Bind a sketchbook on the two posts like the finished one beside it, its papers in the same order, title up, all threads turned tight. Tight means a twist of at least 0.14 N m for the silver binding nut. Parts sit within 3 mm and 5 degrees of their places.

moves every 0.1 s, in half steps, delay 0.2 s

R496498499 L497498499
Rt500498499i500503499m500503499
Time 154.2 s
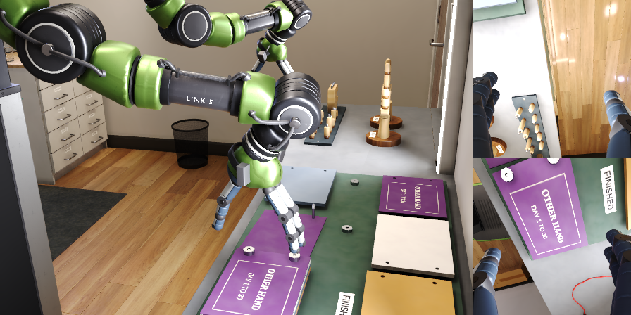C522 R502610443500600500587500450126t500425646i512574647m488574647e434529440 L520599633500600500413500549126t500575645i512426647m488426647e464542574

Rt500490495i500510495m500510495
Rt500480488i500520488m500520488
Rt500476483i500524484m500524484
Rt500481486i500520486m500520486
Rt500489491
hold
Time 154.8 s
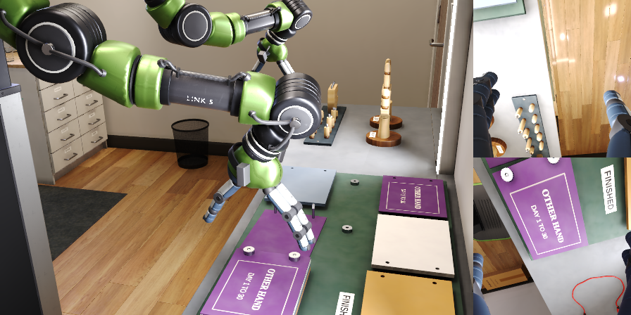C522 R502610443500600500587500450126t500404633i512594635m488594635e434529440 L520599633500600500413500550126t500575645i512426647m488426647e464542574

hold
R497498499499498498500t500501500i500499500m500499500 L494498495499500498500
R502500499499484496500t500510507i500490506m500490506 L484500476499500490500
R508502500498468494500t500513509i500487508m500487508 L470502451498498482500
R506500500496450495500t500512509i500488508m500488508 L454502420495500470500
R502498499497440497500t500505503i500497502m500497502 L442498401495504464500
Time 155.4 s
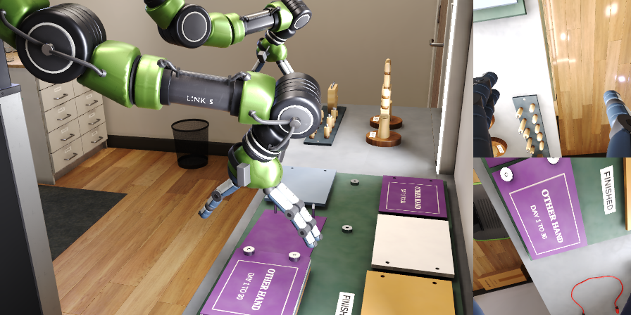C522 R502610443501600500588499452126t500400629i512598631m488598631e434529440 L520599632501600500413501550126t500575645i512426647m488426647e463543573

R496498499496432499500t500503502i500496502m500496502 L434494389492506463500
R494498500496430501500t500509505i500493504m500493504 L429492386492508467500
R494496500497430503500t500517509i500486507m500486507 L427490389489508472500
R494494502497430505500t500502501i500499501m500499501 L430490390486510475500
R492496500495430506500t500495497 L440488389486512481500
